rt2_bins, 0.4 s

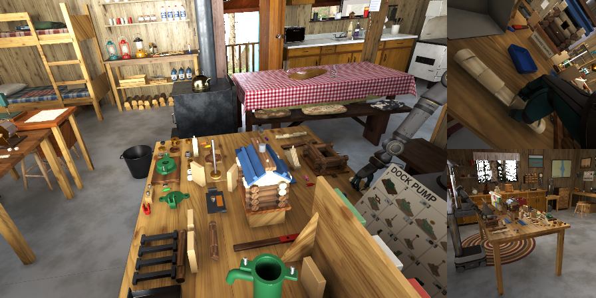R 277 -208 819, 0 1 -100, 100 -1 0, 22, tips 12 21 104, 18 55 106, 4 56 105. Base. Camera 939 586 1545, -7 -87 -49, -99 12 -6

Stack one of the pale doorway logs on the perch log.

0 129 123 176 127 128 128 233 128 128 128 128 127 127 128 128 128 128 128 128
